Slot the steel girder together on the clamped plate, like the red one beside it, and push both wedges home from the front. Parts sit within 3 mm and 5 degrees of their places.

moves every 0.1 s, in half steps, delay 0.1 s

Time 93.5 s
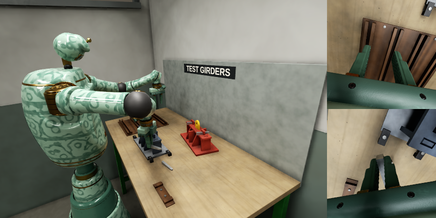C520 R472626450503600501544497590011e476545382 L481605572500600500411500455040e412569576

R475492525498462500500
R477492525500464500500
R475492527500464500500
R475492527498462500500
R477492525499462498500
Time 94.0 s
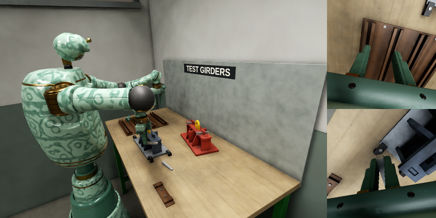C520 R465625457504600502510498599011e478543391 L481605572500600500411500455040e412569576

R477492525499462498500
R475492525498464500500
R475494525498464500500
R478498523500464500500
R480502522500468500500
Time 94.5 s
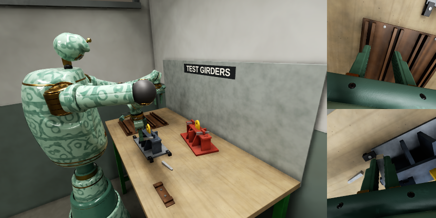C520 R459623464504600501475500597011e479539401 L481605572500600500411500455040e412569576

R486502513500480498500
hold
R498498500500500500500
hold
hold
